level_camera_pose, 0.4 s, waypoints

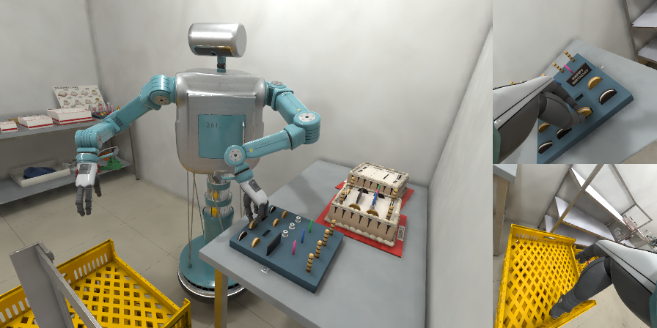R -508 471 726, 0 100 0, 19 0 -98, 96, tips 15 -12 123, 21 106 124, 4 106 125. L 52 477 672, -1 100 0, -82 0 58, 0, tips 15 -37 124, 16 -56 125, 6 -44 70. Base. Camera 506, 2 38 92, 100 -5 0
R373618431500600500519500402096t500500500i500500500m500500500 L513619418499600500418500558000t500500500i500500500m500500500 B500500500

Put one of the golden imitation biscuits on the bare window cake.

L520603421500600500419500559000t501489496i502510497m500500495
